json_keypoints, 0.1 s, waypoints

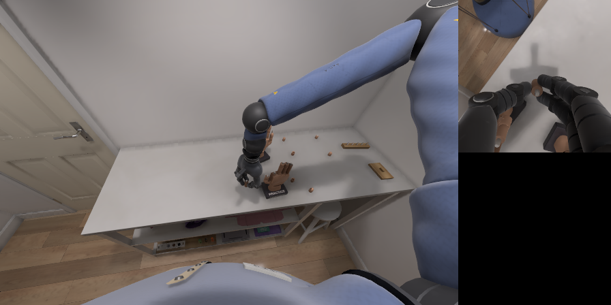R 510 -70 982, 1 0 -100, 69 73 1, 7, tips 0 -16 177, 15 14 179, -15 14 178. Base. Camera 136 -1 1608, 67 3 -75, 4 -100 0
{"arm": {"points": [509.6, -70.2, 1102.0, 501.1, -79.6, 982.0, 519.6, -59.9, 982.1], "thumb": [0.0, -15.7, 176.7], "index": [15.2, 13.7, 178.7], "middle": [-15.2, 14.1, 178.2]}, "base": [0.0, 0.0, 0.000]}

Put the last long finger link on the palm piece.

{"arm": {"points": [523.8, -125.9, 1161.0, 516.5, -133.3, 1041.0, 530.2, -118.6, 1040.9], "thumb": [0.0, -11.2, 175.1], "index": [15.2, 9.5, 177.0], "middle": [-15.2, 11.1, 177.2]}, "base": [0.0, 0.1, 0.001]}
